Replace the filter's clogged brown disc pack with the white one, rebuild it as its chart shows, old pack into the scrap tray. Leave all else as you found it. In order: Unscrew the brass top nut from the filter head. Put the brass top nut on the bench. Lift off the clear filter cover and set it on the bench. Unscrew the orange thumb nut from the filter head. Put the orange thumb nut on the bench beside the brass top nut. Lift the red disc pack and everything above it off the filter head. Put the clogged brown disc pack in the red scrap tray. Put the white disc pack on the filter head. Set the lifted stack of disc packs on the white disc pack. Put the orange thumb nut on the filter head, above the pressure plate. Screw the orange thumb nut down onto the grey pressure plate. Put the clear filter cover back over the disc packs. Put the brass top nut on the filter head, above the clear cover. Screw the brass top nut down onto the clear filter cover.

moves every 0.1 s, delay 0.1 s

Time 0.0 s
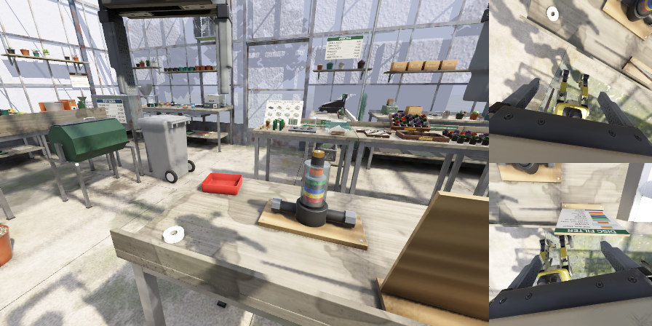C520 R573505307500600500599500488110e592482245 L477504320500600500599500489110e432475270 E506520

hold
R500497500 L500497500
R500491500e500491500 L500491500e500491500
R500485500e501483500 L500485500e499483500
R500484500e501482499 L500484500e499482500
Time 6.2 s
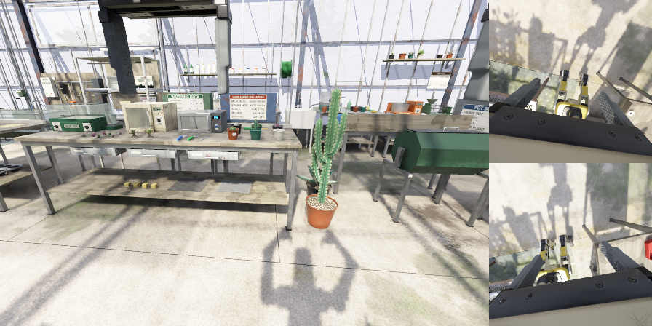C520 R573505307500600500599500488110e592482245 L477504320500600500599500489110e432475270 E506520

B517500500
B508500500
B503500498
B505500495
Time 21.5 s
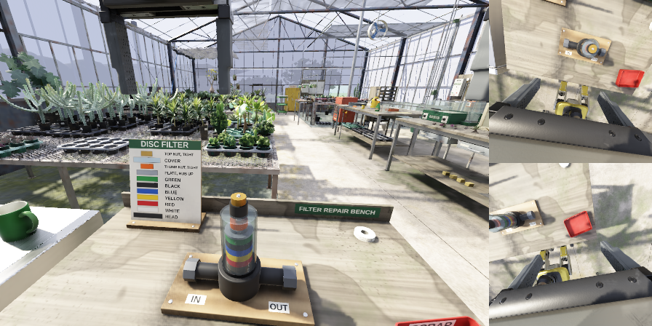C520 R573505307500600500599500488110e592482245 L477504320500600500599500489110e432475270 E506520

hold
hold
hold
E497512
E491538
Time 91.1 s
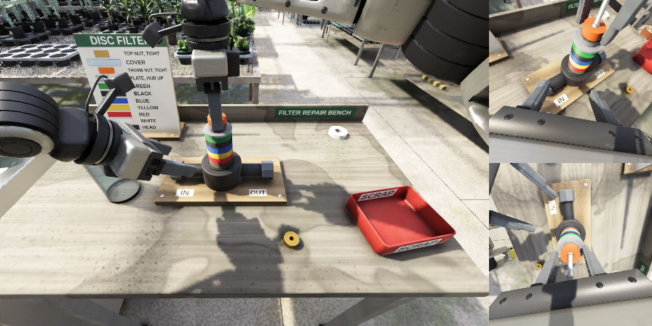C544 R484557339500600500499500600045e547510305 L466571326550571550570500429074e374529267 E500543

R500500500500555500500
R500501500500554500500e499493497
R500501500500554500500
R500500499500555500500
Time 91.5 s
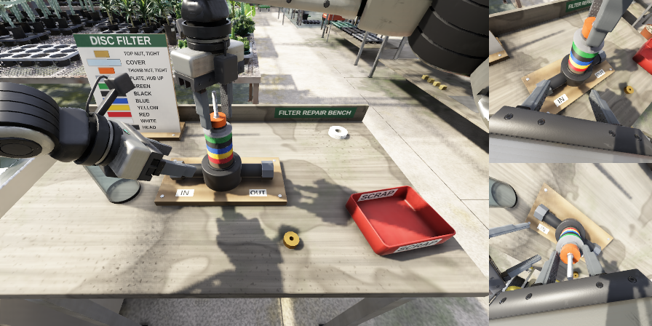C544 R484557340500600500574500568045e547507303 L466571326550571550570500429074e374529267 E500543

R500500500500555500500e498493497
R500500500499555500500
R500500500500555500500e498492496
R500500500500555500500
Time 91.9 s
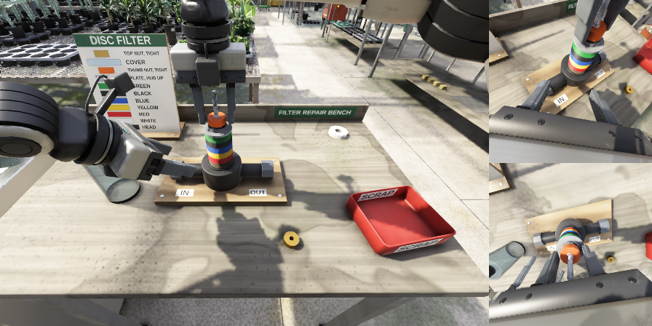C544 R484557339500600500600500490045e546504302 L466571326550571550570500429074e374529267 E500543

R500500500500554500500e498492496
R500501500500554500500
R500501500500555500500e497491495
R500500500500555500500
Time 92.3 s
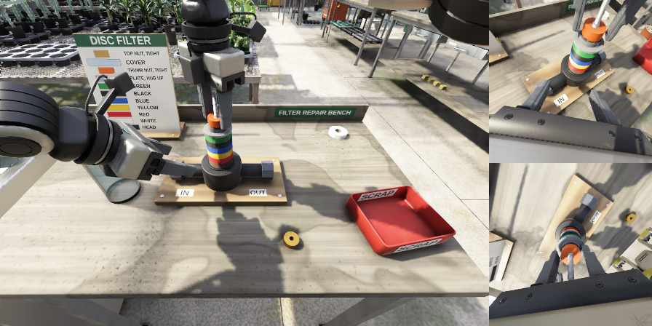C544 R484557339500600500560500420045e545501301 L466571326550571550570500429074e374529267 E500543

R500499500500547500480
R500500500500508500500
R500500500500467500500e502503502
R500500500500449500500
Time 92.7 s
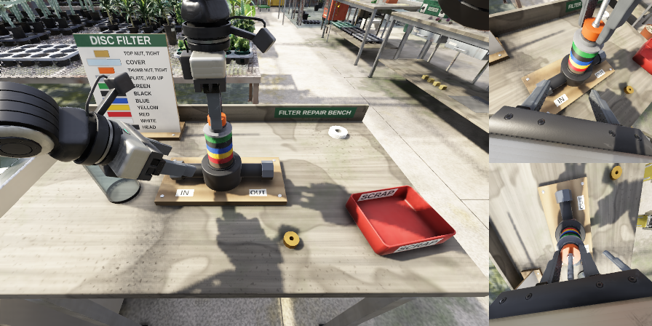C544 R484557339500600500510500401034e544499299 L466571326550571550570500429074e374529267 E500543

R500500500500445500500
R500500500500445500500e503508504
R500499500500445500500
R500499500500445500500
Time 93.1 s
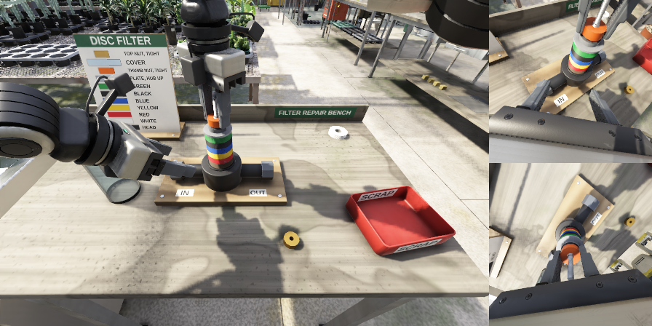C544 R484557339500600500579500439033e545502301 L466571326550571550570500429074e374529267 E500543

R500499500500445501500e502505503
R500499500500445500500
R500499500500445500500
R500499500500445500500e501506503
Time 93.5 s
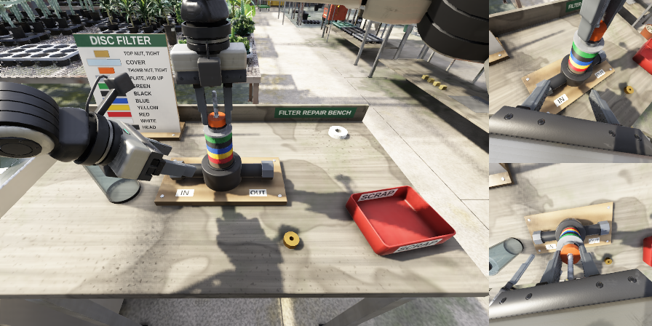C544 R484557339500600500598500518033e546505303 L466571326550571550570500429074e374529267 E500543

R500498500500445500500
R500498500500445500500
R500498500500446500500e502505501
R500498500500446500500
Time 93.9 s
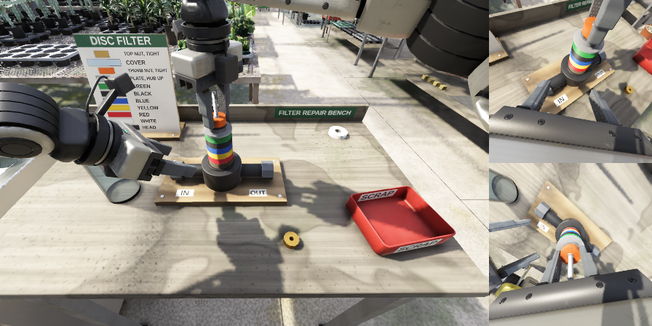C544 R484557339500600500552500585033e547509304 L466571326550571550570500429074e374529267 E500543

R500498500500445500500
R500498500500445500500e500503501
R500497500500445500500
R500497500500445500500
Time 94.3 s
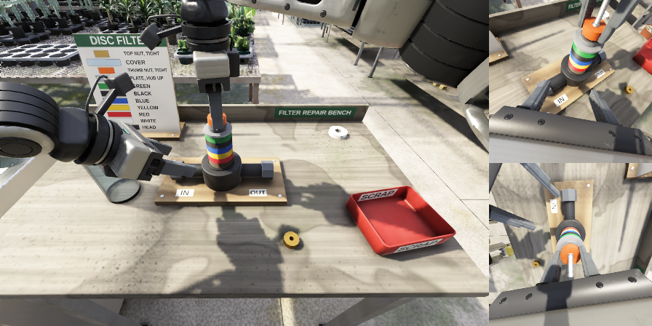C544 R484557339500600500472500596033e547511305 L466571326550571550570500429074e374529267 E500543

R500497500500445500500e500503501
R500497500500445500500
R500497500500445500500
R500497500500445500490e500502500
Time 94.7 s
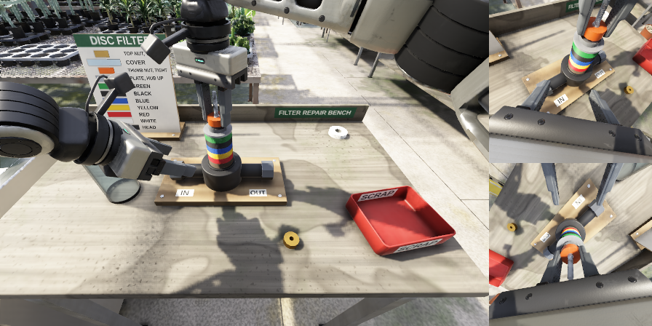C544 R484557339500600500410500543033e547513306 L466571326550571550570500429074e374529267 E500543

R500498500500445500500
R500500500500445500500
R500501500499449500500e499503501
R500500500500469500500
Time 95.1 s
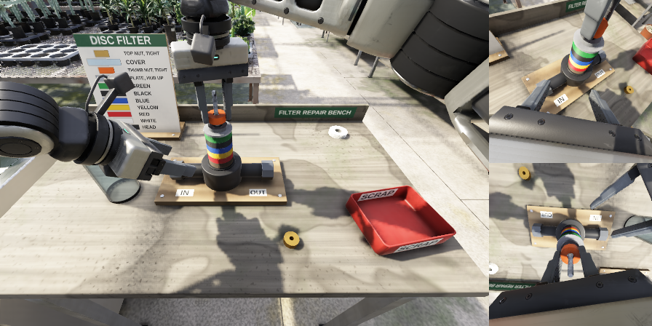C544 R484556340500600500408500462033e547515306 L466571326550571550570500429074e374529267 E500543

R500500500500489500500
hold
hold
hold
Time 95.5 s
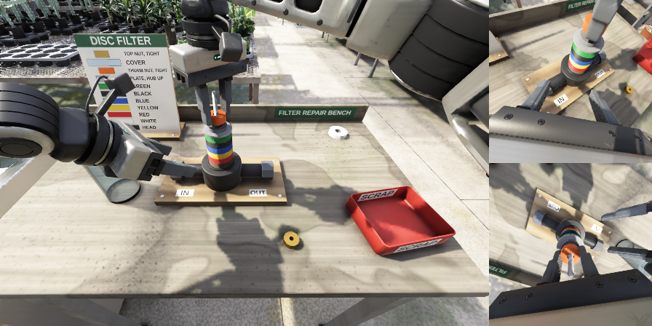C544 R484556340500600500422500437033e547515306 L466571326550571550570500429074e374529267 E500543

R500487500500507500500
R500472500500514500500
R500462500501518500500
R500461498500519500500
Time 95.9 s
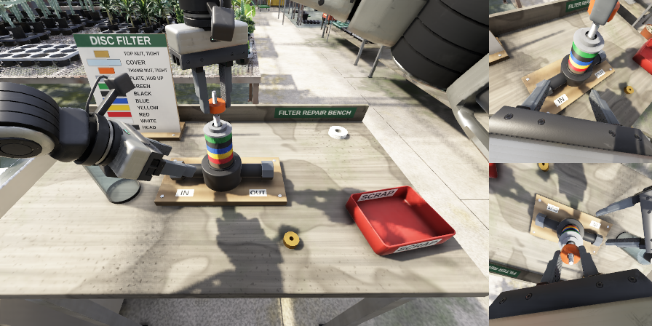C544 R485548340500600500414500449033e546512305 L466571326550571550570500429074e374529267 E500543

R504470489500519500500e501481493
R509484480500518500500e517482494
R514504471500520500500e531487497
R517522464499523500500e539496499
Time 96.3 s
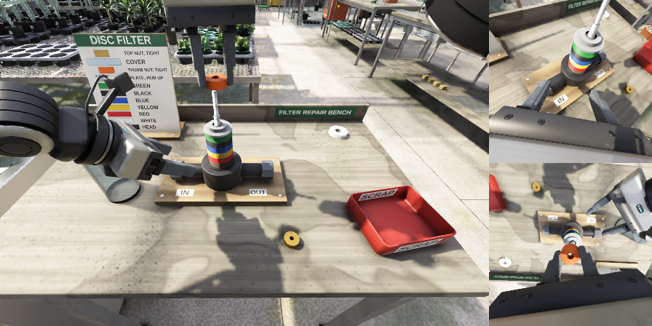C544 R487537333500600501403500476033e547504302 L466571326550571550570500429074e374529267 E500543

R517532463499525500500
R515536465499525500500
R514539467499525500500
R513541470499525500500
